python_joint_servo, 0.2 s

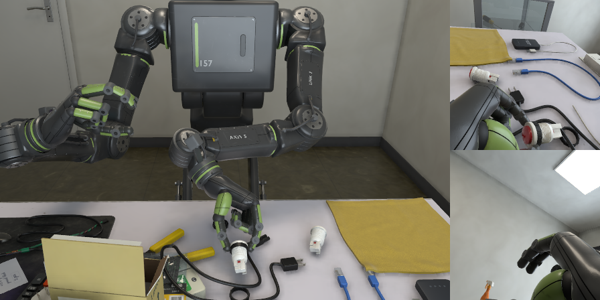R joints 35 13 17 77 -63 92 129, 499 -180 267, 0 98 -22, 20 21 96, 42, tips 15 18 125, 24 75 125, 7 76 126, -10 40 66, -22 39 60. L joints 52 -3 -72 72 -7 -112 161, 569 18 42, 71 -1 -70, 0 -100 2, 17, tips 15 -24 124, 15 -66 125, 7 -45 63, -10 -42 57, -22 -41 51. Torso joints 355. Camera 1144 -31 499, -91 3 -42, 3 100 1
right.servo_j([0.606, 0.221, 0.289, 1.339, -1.094, 1.601, 2.247])
right.gripper.move(0.042)
right.move_thumb(0.015, 0.018, 0.125)
right.move_index(0.024, 0.075, 0.125)
right.move_middle(0.007, 0.076, 0.126)
right.move_ring(-0.010, 0.040, 0.066)
right.move_little(-0.022, 0.039, 0.060)
left.servo_j([0.903, -0.056, -1.259, 1.264, -0.116, -1.950, 2.805])
left.gripper.move(0.017)
left.move_thumb(0.015, -0.024, 0.124)
left.move_index(0.015, -0.066, 0.125)
left.move_middle(0.007, -0.045, 0.063)
left.move_ring(-0.010, -0.042, 0.057)
left.move_little(-0.022, -0.041, 0.051)
torso.move(0.355)

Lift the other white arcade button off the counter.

right.gripper.move(0.040)
right.move_thumb(0.015, 0.019, 0.125)
right.move_index(0.024, 0.074, 0.125)
right.move_middle(0.007, 0.075, 0.126)
right.move_little(-0.021, 0.039, 0.059)
left.servo_j([0.922, -0.045, -1.277, 1.294, -0.087, -1.975, 2.815])
left.gripper.move(0.002)
left.move_thumb(0.016, -0.035, 0.122)
left.move_index(0.016, -0.056, 0.122)
left.move_middle(0.007, -0.045, 0.062)
left.move_ring(-0.011, -0.043, 0.056)
left.move_little(-0.022, -0.042, 0.051)
